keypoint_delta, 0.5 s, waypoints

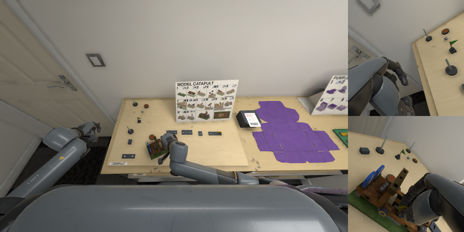R -47 683 248, -3 100 4, -44 -5 89, 0, tips 16 40 124, 24 56 125, 6 56 124, -14 43 56. L -421 590 272, 0 100 0, 27 0 -96, 10, tips 17 -28 108, 26 -65 109, 6 -44 75, -13 -40 66. Base. Head 0 56. Camera 773, 0 83 56, 100 0 0

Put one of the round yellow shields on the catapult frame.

R498505500502499503503499504t503519492i499489495m500491496r500500500 L500500500501500496499500505t500501500i500500500m500500499r500500500 B500500500
